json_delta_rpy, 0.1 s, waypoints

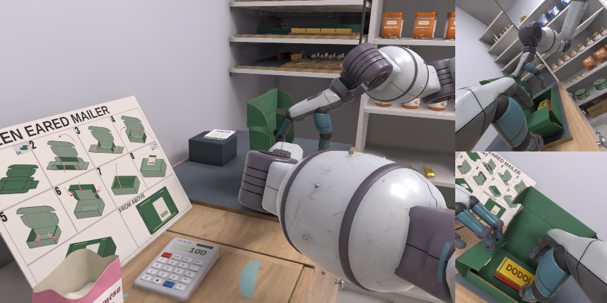R 681 -31 123, 6 0 -100, 100 5 6, 65, tips 21 15 154, 30 100 155, 6 101 155. L 672 123 91, 17 -58 -79, -16 78 -61, 70, tips 21 -13 153, 30 -103 155, 6 -103 154. Base. Camera 466 859 422, 40 -86 -31, -90 -43 1

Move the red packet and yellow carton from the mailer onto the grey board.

{"right": {"position": {"x": 8.5, "y": 0.7, "z": -28.1}, "rotation": {"roll": 0.2, "pitch": -0.5, "yaw": 0.0}, "grip": 0.55, "thumb": {"thumb_x": 0.1, "thumb_y": -0.3, "thumb_z": 0.0}, "index": {"index_x": 0.0, "index_y": 0.7, "index_z": 0.0}, "middle": {"middle_x": 0.0, "middle_y": 0.1, "middle_z": -0.1}}, "left": {"position": {"x": -0.3, "y": -0.5, "z": 0.8}, "rotation": {"roll": 0.6, "pitch": -0.1, "yaw": 0.2}, "thumb": {"thumb_x": 0.1, "thumb_y": 0.2, "thumb_z": 0.0}, "index": {"index_x": 0.0, "index_y": -0.2, "index_z": 0.0}, "middle": {"middle_x": 0.0, "middle_y": -0.4, "middle_z": 0.0}}, "base": {"forward": 0.6, "left": 0.1, "turn_left": 0.0}}
